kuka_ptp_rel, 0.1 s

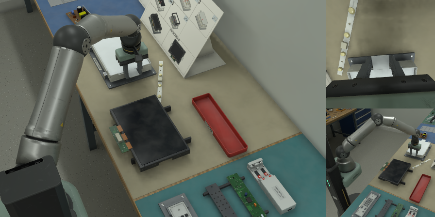R joints 42 49 -8 74 7 58 -51, 476 -460 50, 0 0 -100, 0 100 0, 42. Torso joints 426. Base. Camera -701 -29 1220, 61 -29 -74, -43 -90 0

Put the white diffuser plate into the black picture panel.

GRIP(40.3)
